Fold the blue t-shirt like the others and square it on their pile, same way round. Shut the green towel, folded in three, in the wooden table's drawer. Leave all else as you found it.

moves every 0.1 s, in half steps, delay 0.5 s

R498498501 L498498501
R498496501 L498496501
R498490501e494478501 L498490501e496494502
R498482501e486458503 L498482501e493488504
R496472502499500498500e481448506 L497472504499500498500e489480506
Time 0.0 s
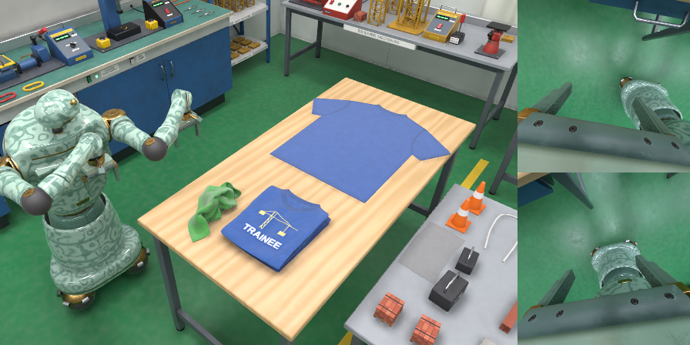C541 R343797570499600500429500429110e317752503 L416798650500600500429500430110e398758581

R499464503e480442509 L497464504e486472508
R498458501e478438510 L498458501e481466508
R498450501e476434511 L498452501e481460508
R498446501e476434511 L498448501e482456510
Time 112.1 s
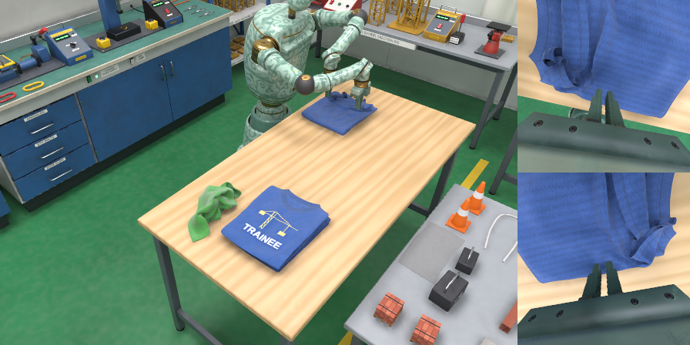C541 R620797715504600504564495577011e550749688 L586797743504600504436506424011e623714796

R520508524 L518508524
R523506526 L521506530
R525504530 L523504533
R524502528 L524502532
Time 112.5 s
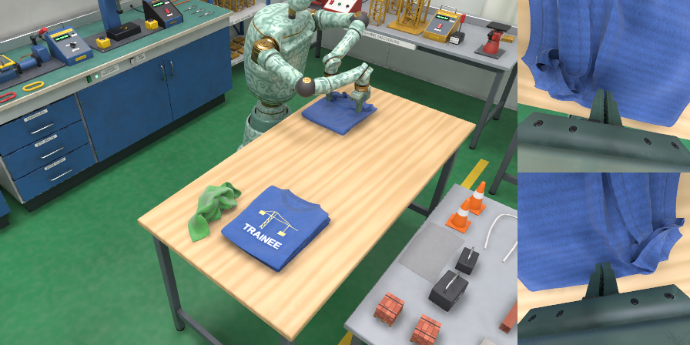C541 R622802717503600504564495577004e552752690 L588803745503600504436505424003e625718797

R524502528 L523502531
R523502526 L521502530
R524502528 L519500531
R524500528 L521500530
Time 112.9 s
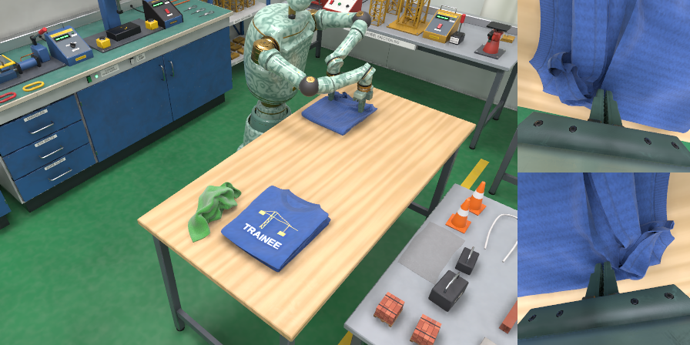C541 R627804723503600504564495577004e557753695 L593805752503600504436505423003e630718802

R522500529 L522502531
R523500526 L522502531
R524500528500500500500 L523500533
R528500530 L525498534
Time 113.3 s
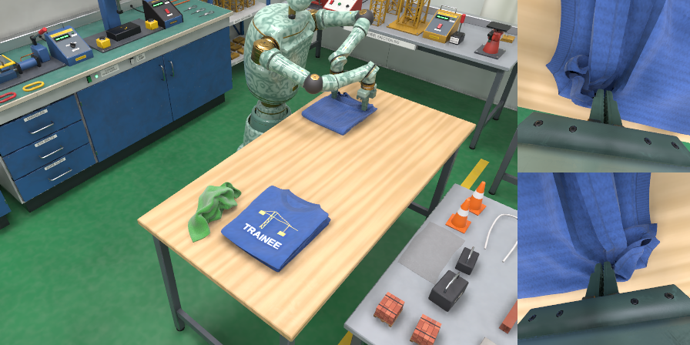C541 R633805729503600504564495577004e562753701 L598805758503600503436505424003e634718808

R530500534 L527500538
R530500534 L527500538
R526500531 L525500534
R523498526 L522498531
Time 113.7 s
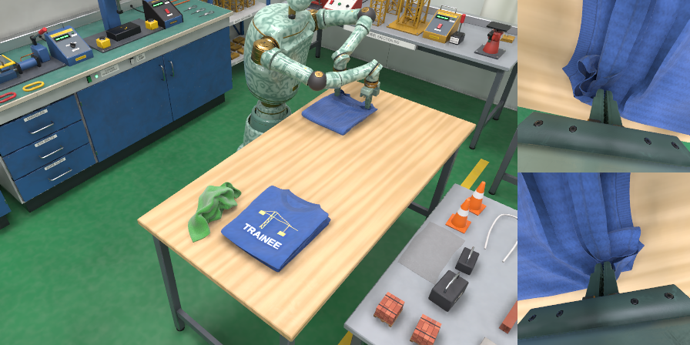C541 R638805734503600504564495577004e567752708 L603805765503600503436505424003e638717815

R517498518 L515500524
R508496511 L510498515
R503492505 L505494509
R499484503 L500486504
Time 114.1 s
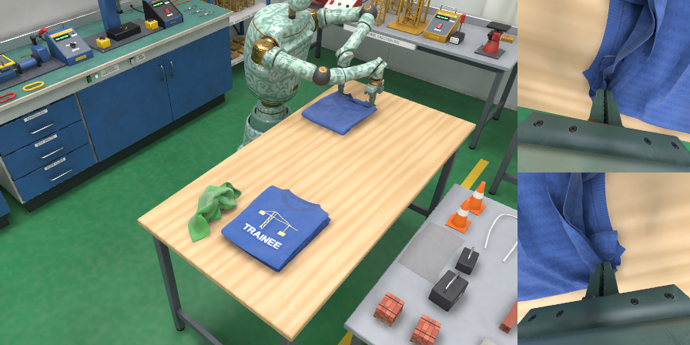C541 R643806740503600504564495577004e572751718 L608805771503600503436504424003e641717824

R496474502 L499476503
R496466500 L499466503
R496460500 L499458503
R497456499 L499454503
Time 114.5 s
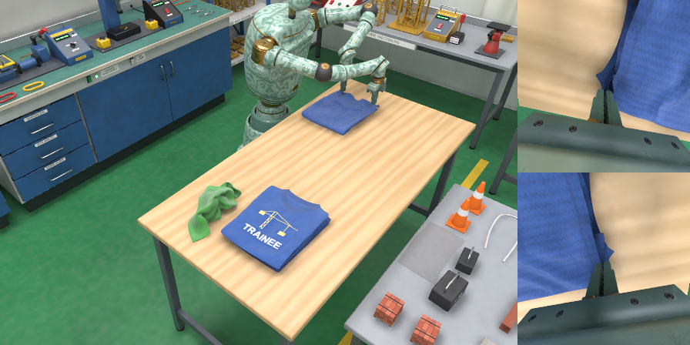C541 R646805743503600504564495577004e574750722 L611805775503600504436505424003e642717829

R496454497 L498456501
R495458498 L498460501
R495470498 L500468500
R497480499 L500480500
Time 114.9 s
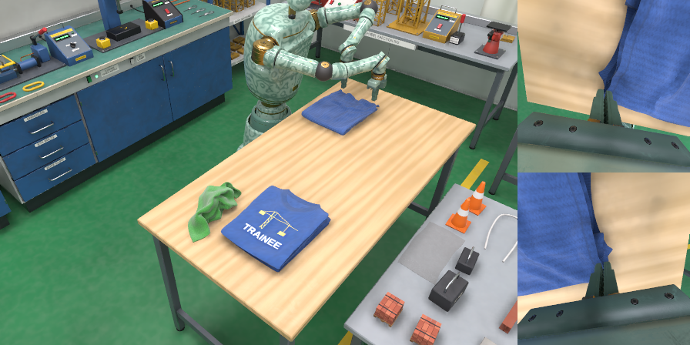C541 R646798743503600504564495577004e574747721 L611799776503600504436505423003e642712831

L498490501
R498496501 L498496501
hold
hold
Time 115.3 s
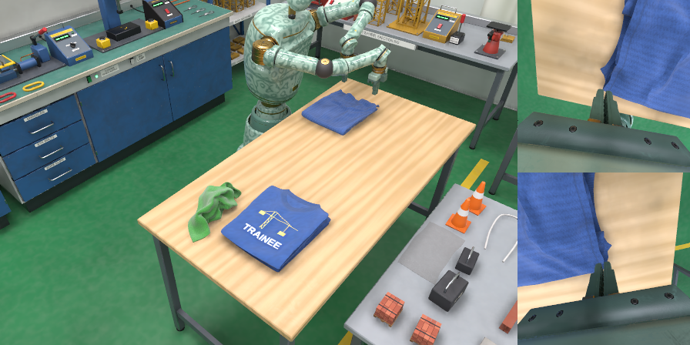C541 R645790743503600504564495577004e574743719 L611790776503600504436505423003e640707833

R494500494500500500509 L493500495500500500509
R491500487500500500531 L486500487500500500529
R482504476498502501500 L476504477498502501500
R476508465496502502526 L468508470496502502526
R476514463496502505500 L465512464496502502500
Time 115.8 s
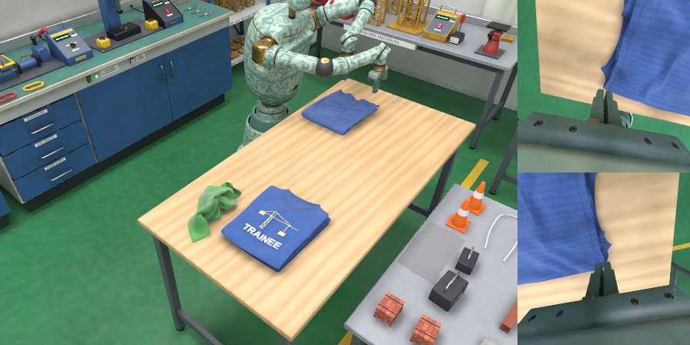C541 R645789743503600504564495577004e574742719 L611789776503600504436505423003e640706833

R476518465496502505514e484506470 L466516466495502503517
R479522470497502504500e486508474 L470522471
R483526477e486512478 L476526477496502502500
R489532483498502501500 L481532481
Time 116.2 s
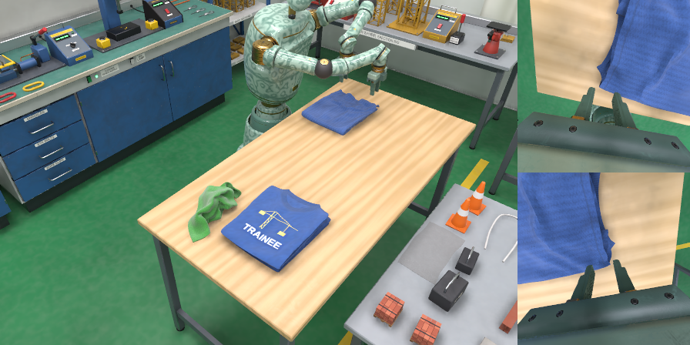C541 R642790739503600503565496576050e571744714 L607790772502600503435504424047e639706828

R491536487 L486536487
R493528492 L491530491
R496518497 L495520496
R497508499 L497510499
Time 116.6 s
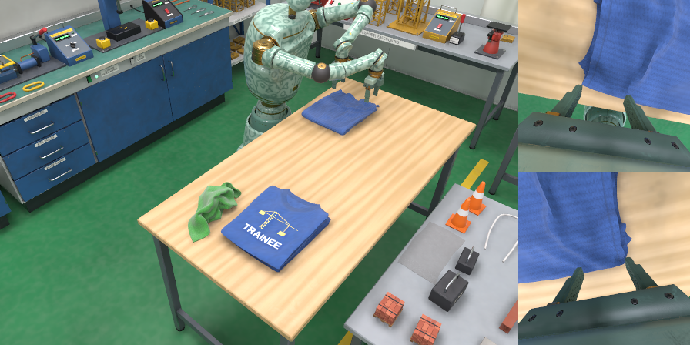C541 R638794732500600501566499576075e568746708 L601794765501600501434501425075e637710819

hold
hold
hold
R501506502 L498506501
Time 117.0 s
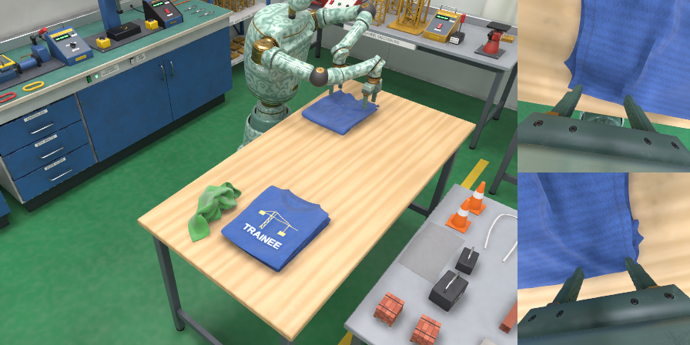C541 R636801729500600500566500575075e567749707 L598801762500600500434500425075e637714815

R501520502 L498520501
R498530501 L500530500
R497530499 L500528500
R499524498 L499522503
R500520500 L499518503
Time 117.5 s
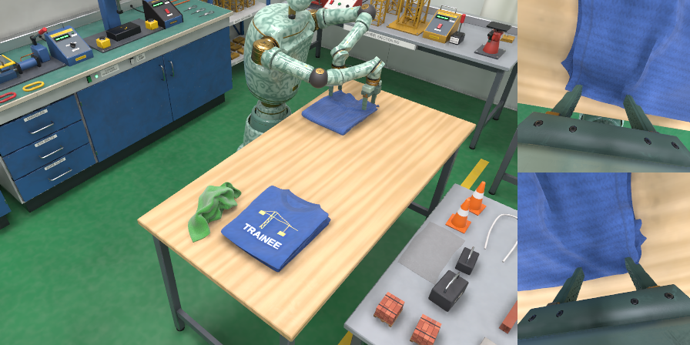C541 R636802729500600500566500575075e567750707 L598802762501600500434500425075e637715815

R498514501 L500514500
R498510501 L499508498
R500506500 L500504500
hold
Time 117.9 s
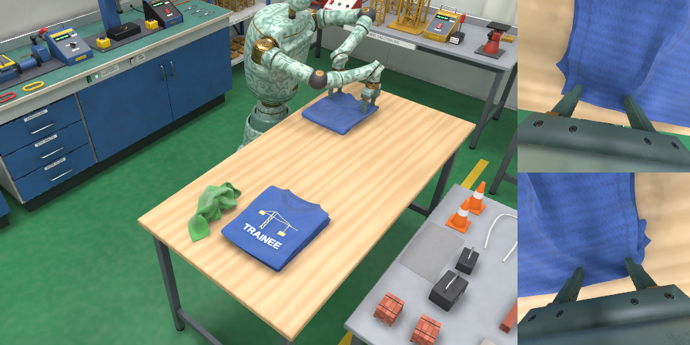C541 R636808729500600500566500575075e567753708 L598808763501600500434500425075e637719813

L500504500
L500504500
hold
hold
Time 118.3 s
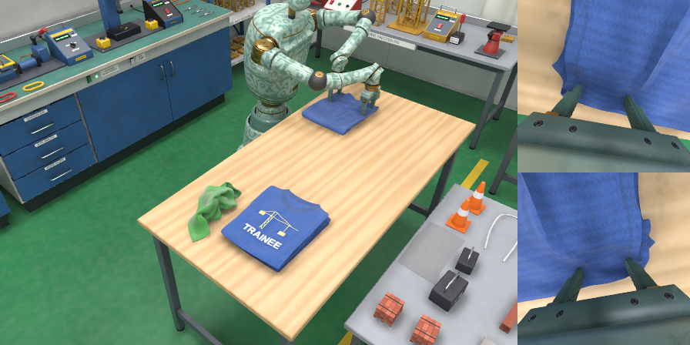C541 R636809729500600500566500575075e566754708 L598810763501600500434500425075e637720813

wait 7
R497504499500500500492 L500506500501500502492
R496504497 L499504498
R495506496501500502492 L496504497500500500492
R495506496 L495504496
R494506494498500501493 L495504496502500499492
R494506494 L495504496
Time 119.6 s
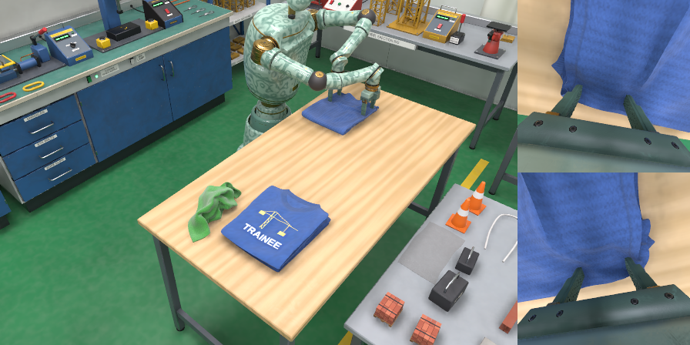C541 R636809729501600500566500575068e566754708 L598810762500600500434500425068e637720813

R494506494500500500493 L495504496500500500494
R494506494 L495504496
R494506494498500501492 L495504496500500500493
R494506494 L494504494
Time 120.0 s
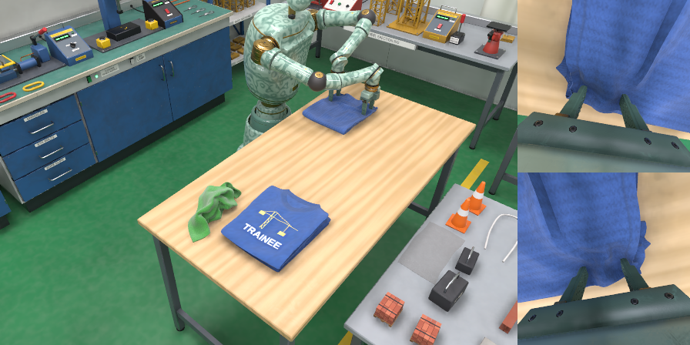C541 R635809729500600500566500575053e566755707 L597810762500600500434500425052e637720812

R494506494501500502493 L495506496500500500492
R493506492501500502500 L494506497
R493506492498500501492 L494504497501500502492
R494506494498500501500 L494504494
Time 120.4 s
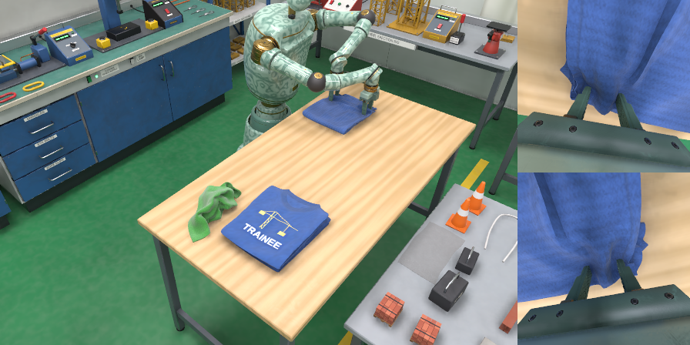C541 R634809728501600500566500575039e565755706 L597810761500600499434500425040e636720811

R494508494498500501492 L495506496500500500493
R493506492 L494506497
R494506494500500500492 L494506497502500499492
R494506494 L495504496
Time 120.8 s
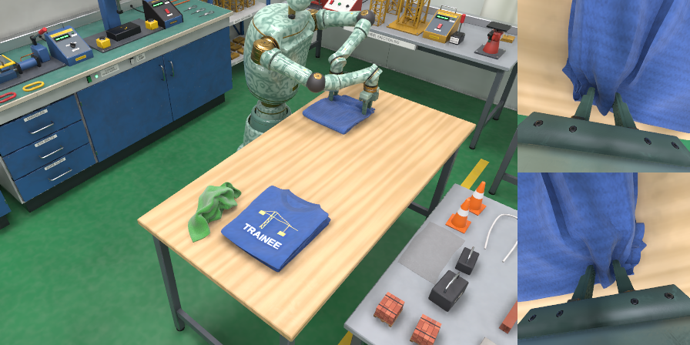C541 R634809727500600500566499575026e564755705 L596810760500600499434500425026e636720810

R493508492501500502494 L495506496501500502494
R493508492499500503500 L494506497
R493506492 L494504497501500502495
R493506492 L493506495
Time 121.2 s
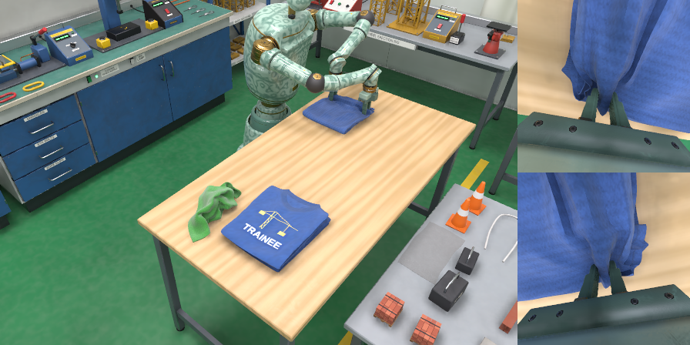C541 R633809726501600500566499575014e563755704 L595810759501600499434500425015e635720809

R494508494498500501496 L495506496500500500495
L496504497
R498506496
hold
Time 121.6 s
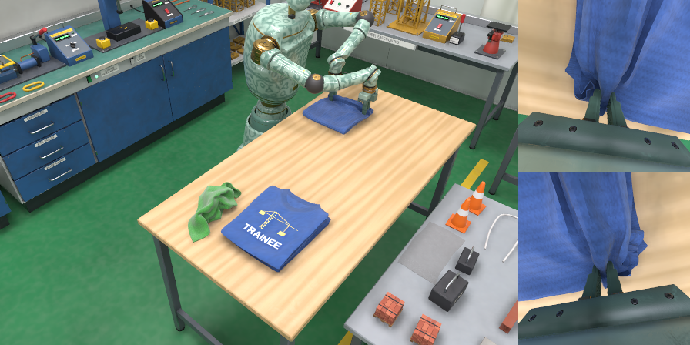C541 R632809725500600500566499575011e563755703 L594810758500600500434500425012e634720808

L498506501
hold
hold
hold
hold
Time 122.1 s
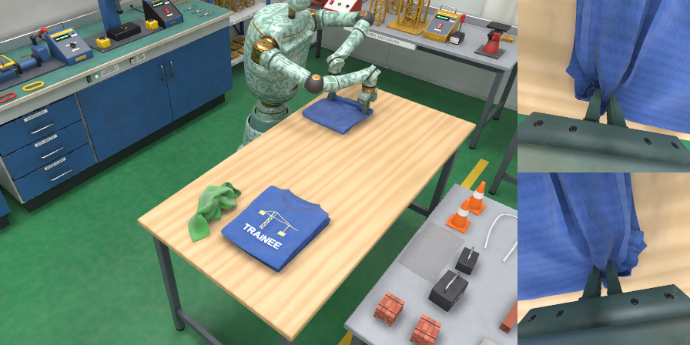C541 R632809725500600500566500575011e562755702 L594810757501600500434500425012e634720807

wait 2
R498502496 L498500501
R498496496 L497494499
R495484496497500499500 L497482499500500500500
R495472496496500497492 L496470497497500499500
R495462496498500496500 L495462496496500497500
R495458496498500496497 L494458497497500495500
R494456494495500496500 L494456497497502495500
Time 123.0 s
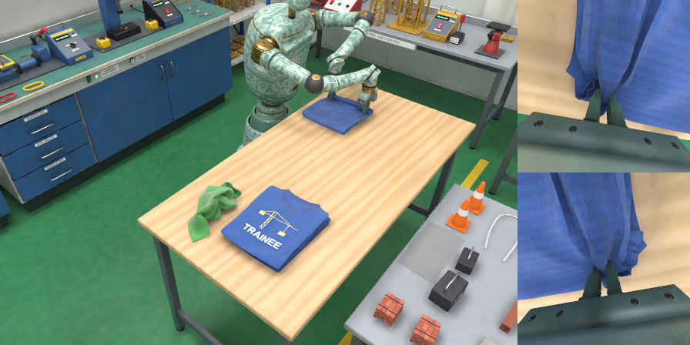C541 R631808724500600500566500575010e562755702 L593809757501600500434500425012e634720807

R494456494495500496500 L493456495498500496500
R492456493496500497500 L493456492496500497500
R491456491498500496500 L493456490495500496500
R490458490497500495500 L490458490497500495500
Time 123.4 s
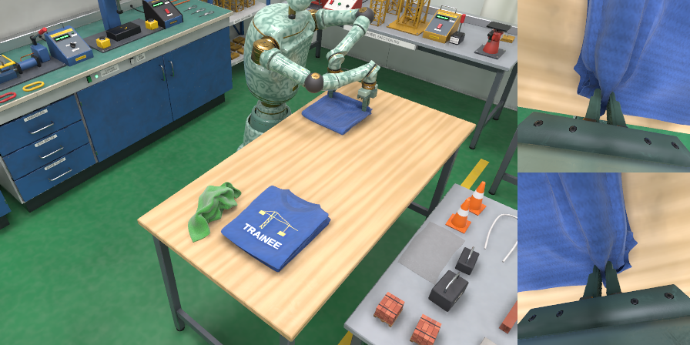C541 R631802723503600498566500575009e561751699 L593802756503600498434500425012e632714808

R490458490495500496500 L487458489497500495500
R488458486495500496500 L486458487
R488460486 L486460487496500497500
R488464486498500496500 L488464486495500496500
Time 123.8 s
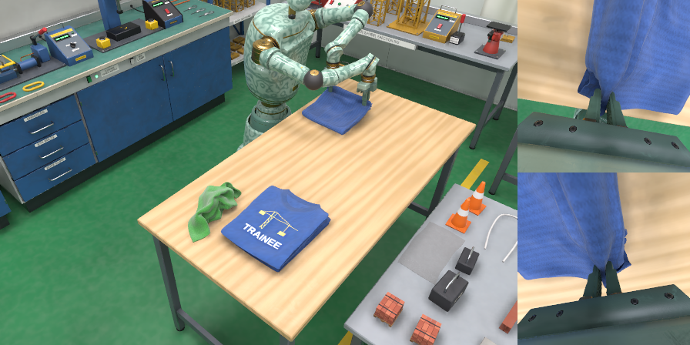C541 R629792722505600495566500575009e559745696 L592792755506600495434500425012e630707809

R489468488498500496500 L489468488
R491476491496500497500 L491476491498500496500
R494486494 L493486495
R496494497 L496492497
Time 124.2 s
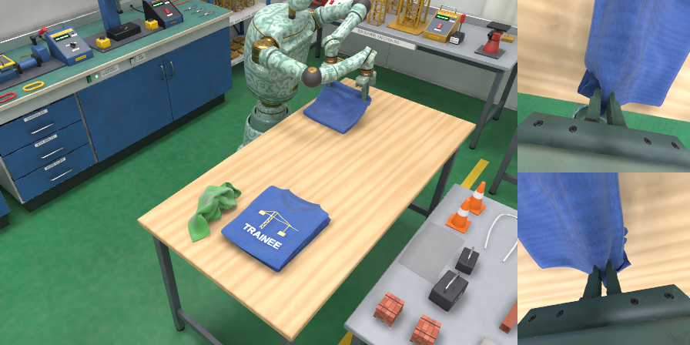C541 R627784719509599493566500575009e557740693 L589784752508599493434500425012e626701808

hold
hold
hold
hold
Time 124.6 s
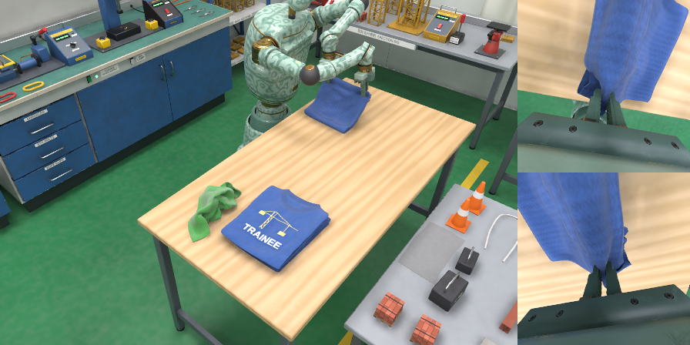C541 R625779717510599491566500575009e555737691 L587779750511599491434501425012e623697807

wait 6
R500498500499500498500
hold
hold
hold
hold
hold
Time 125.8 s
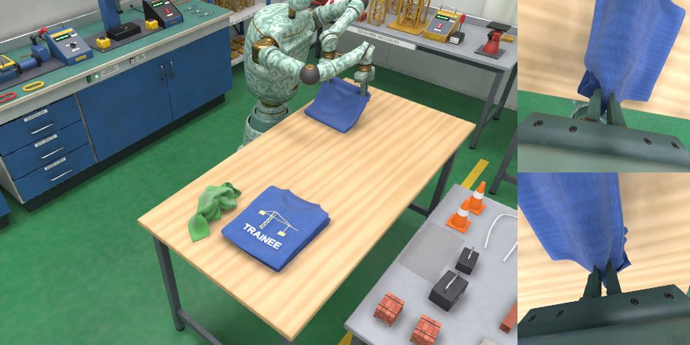C541 R625779717511599491566500575009e555737691 L587778750511599491434500425012e623697807

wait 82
R495492498 L495492496
R489486492499498498500 L491484491499498498500
R483474482498498496500 L484472484496498497500
R477462474495500496500 L478462476495500496500
R473450471494500494500 L472450470494500494500
R472444470494500494500 L472444470494500494500
R474442469494500494500 L473440471493500492500
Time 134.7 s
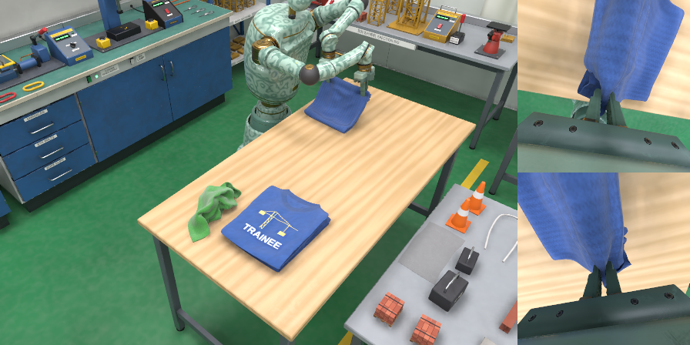C541 R624777715512599491565500576009e554736690 L586776748512599491435501424012e622696807

R476440472493500492500 L476440472493500492500
R477434474493502492500 L477436474493500492500
R479428475493502490500 L480430476493502490500
R480426476493502490500 L482428480492504489500
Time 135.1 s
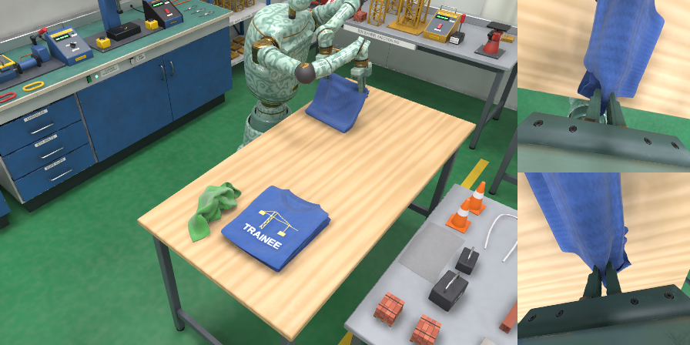C541 R619768710515598487565499576009e547731685 L581767743515598487435500424012e615690804

R481430478493504490500 L487428484493504490500e479484503
R489440483495504491500 L493440492495504491500e496498500
R494452489496506493500 L502452499496506493500e500498504
R498462492498510492500 L510462506498510492500
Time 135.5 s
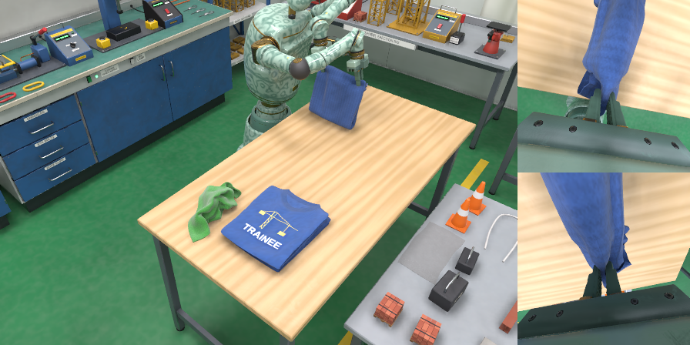C541 R614752703522596482566499575009e541723682 L577752736522596482434501425012e607684804

R497466495500514491500 L514466513500514491500
R495468496502520492500 L521470518502518492500
R494474494504522491500 L526472522504522491500
R494476494504524491500 L531476524506524490500
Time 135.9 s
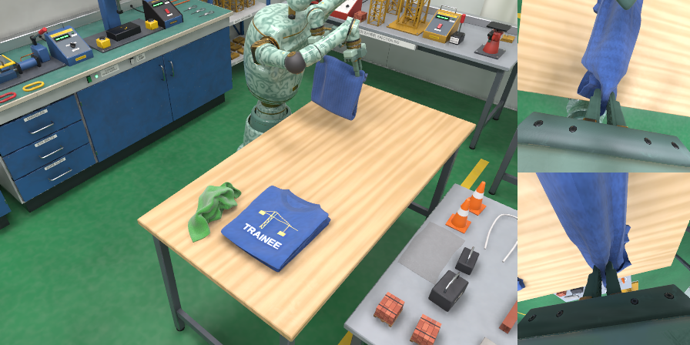C541 R612741700526594478568498573009e537716681 L575741734526594478431502427012e604682805

R493478495506526490500 L532478526506526490500
R492480498506528490500 L534480525508528489500
R491482500506528490500 L536482524508528489500
R491484500507526492500 L535484522508526489500
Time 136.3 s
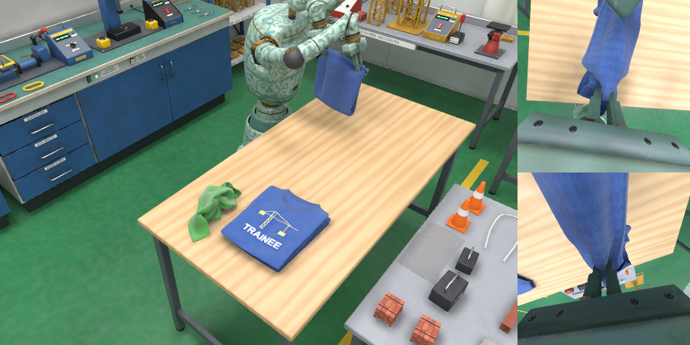C541 R611735698529593476578491562009e535712682 L581734738529592475422508439012e607680810

R492486502509526491500 L535486522507524492500
R493488504507524492500 L534488520507522492500
R494488506506522490500 L533488519507522492500
R494488506507522492500 L533488519506522490500
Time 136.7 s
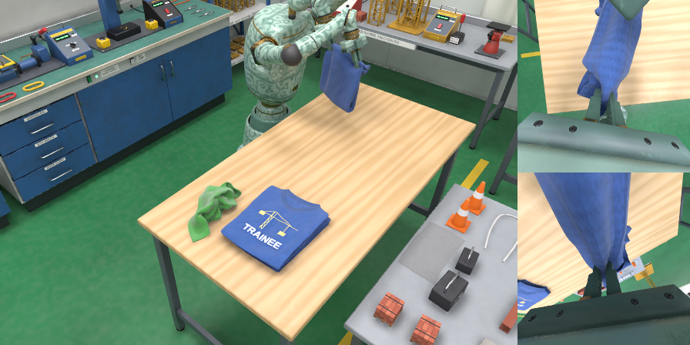C541 R609731698531592474588483544009e532708682 L588730743531592474412517456011e614681815

R493490508507524492500 L535490518506522490500
R494490510505524493500 L536490517507522492500
R494490510505522493500 L536490517507522492500
R493492513507522492500 L535490518509522491500
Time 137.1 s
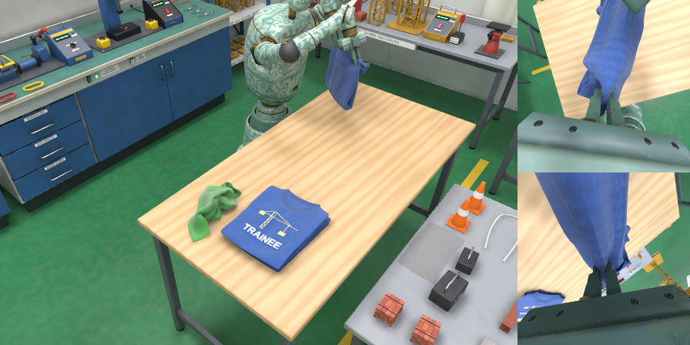C541 R608728698533591474593475528009e530705682 L596728747531591473407524473011e620684820

R493494513507522492500 L534492516509522491500
R493492513507522492500 L534494513507522492500
R494494515508522493500 L536494512507522492500
R493494517510522493500 L536494512509522491500
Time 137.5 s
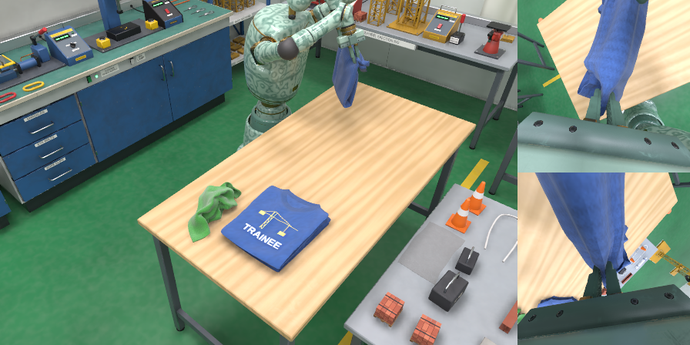C541 R607727700533590472594470513009e528702683 L603726750532590472405530487011e625687825

R491494516510522493497 L533496510509522491500
R490496515508522493497 L532496508507522492500
R491498516508522493497 L531496506508522493500
R492498518508522493497 L531498506510522493500
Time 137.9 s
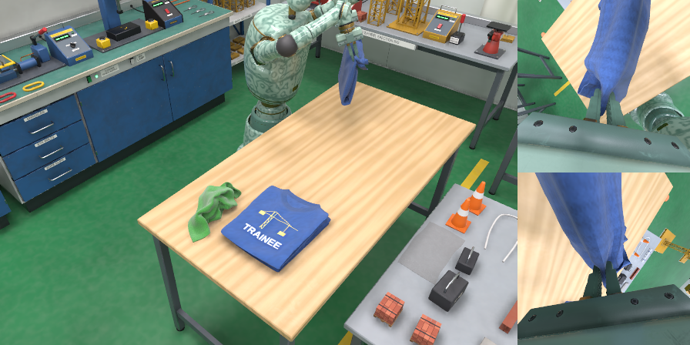C541 R606725703533590472593463494009e527699684 L612725753533590472407536507011e630691829

R491496516508522493497 L530498504509522491500
R489496517510522493497 L529498503507522492500
R490496519510522493497 L529496503508522493500
R490498519508522493497 L528496501510522493500
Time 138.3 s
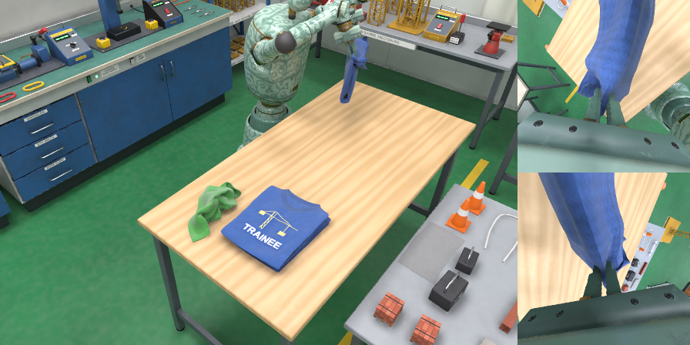C541 R604725707534590472588460477009e526696686 L619725754533590472412540524011e633695831

R491498521508522493497 L527498499509520491500
R492498518508520493497 L524500498507518492500
R492498515506518494497 L521498500506518494500
R495498512505512497497 L513498500504514495500
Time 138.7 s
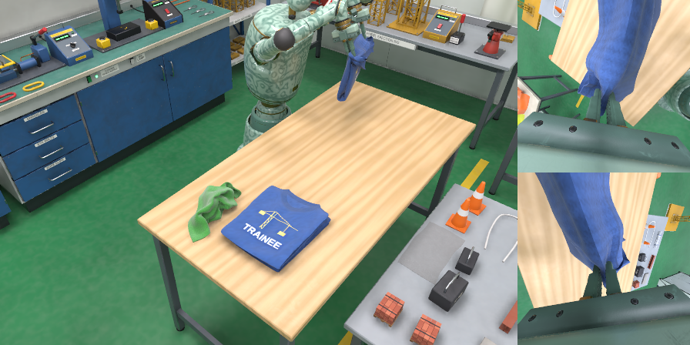C541 R602725710534590472582457462009e524693687 L624724755533590472418543538011e636699832

R496498509504508498497 L509498500503508496500
R497498504502504499497
R498498501502502499497
R498498501502502499497
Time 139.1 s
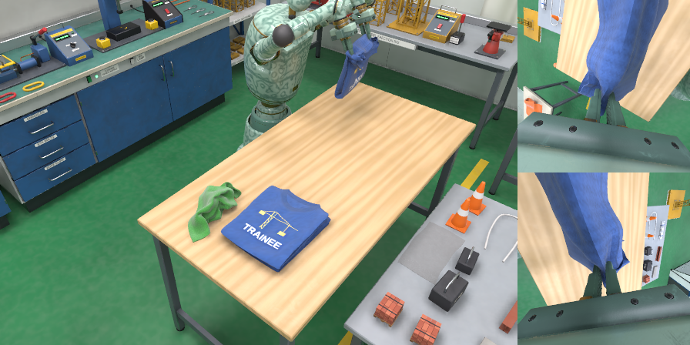C541 R601725714534590472573456448009e523690689 L630724754534590472427544553011e638703831

R498498501500502500497
R498498501500500500497
R498500501500500500497
R498500501500500500497
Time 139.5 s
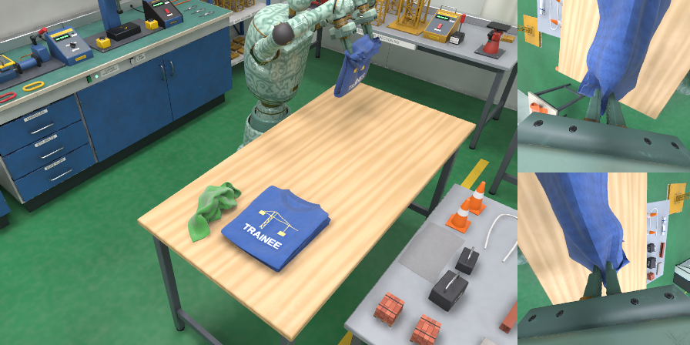C541 R600725714534590472571456445009e523689690 L631724754534590472429544555011e638703831

R498498501499500498497
hold
R498498501500502500500
hold
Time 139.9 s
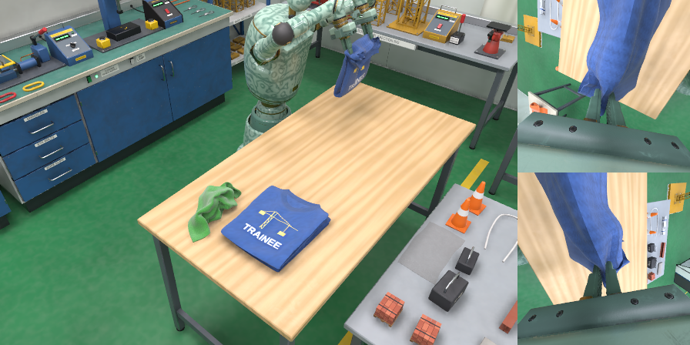C541 R600725714533590472571457445009e523689689 L631724754534590472429544555011e638703831

R500498500500502500497
R500498500500500500497
R498498501500500500497
hold
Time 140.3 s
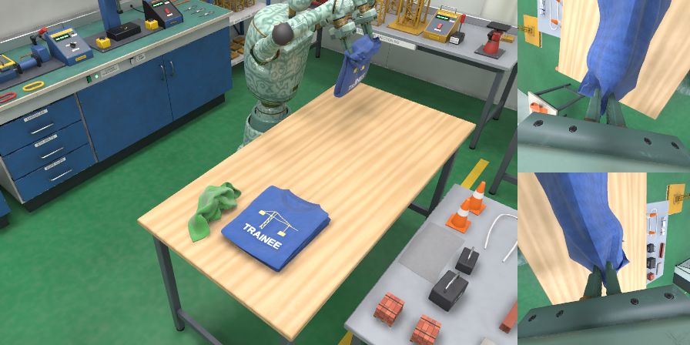C541 R600725715534590472571456445009e523689690 L631724754534590472429544555011e638703831

hold
hold
hold
hold
B500499500
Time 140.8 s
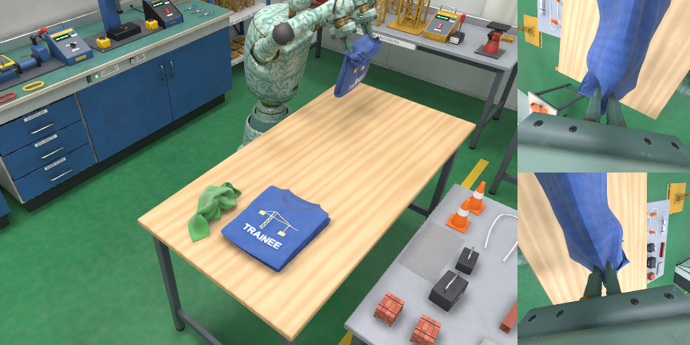C541 R600725714533590472571456445009e523689690 L631724754534590472429544555011e638703831

B501494498
B503488495
B504482492
R497500495502500499497 B506475489
R497500499502500499497 B507469486
R496500497500502500497 B508464484
R496500497500502500497 B509458482
R498498501499500498497 B510453480
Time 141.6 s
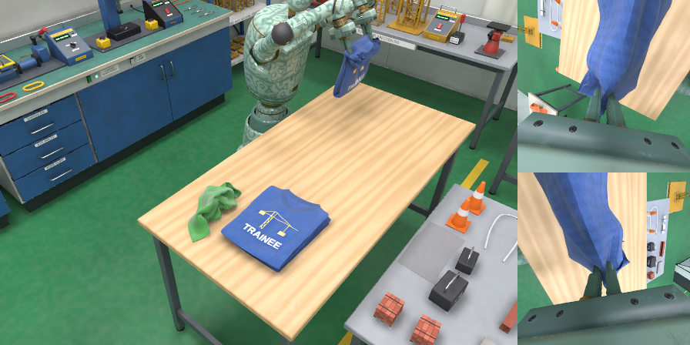C541 R598724711533590471571456445009e520689685 L629724750534590471429544555011e637704825

R497498499501500497497 B511448477
R497498499502500499497 B512443475
B513439474
R496500497500502500497 B513437473
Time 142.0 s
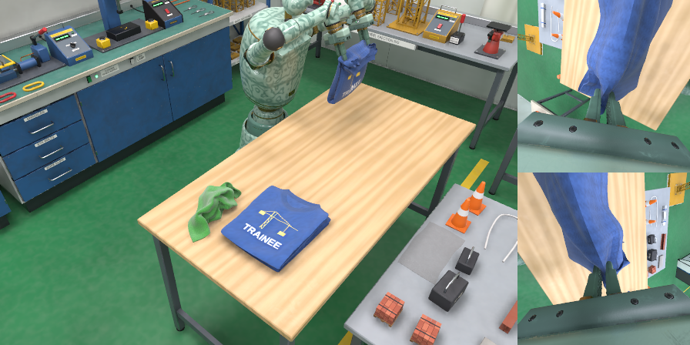C541 R588725694532590470568456441009e508689671 L621724732532590470432544558011e631703805

B513434471
R498498501 B514431470
R498498501500500500500 B515429469
R497498499500500500497 B515427468
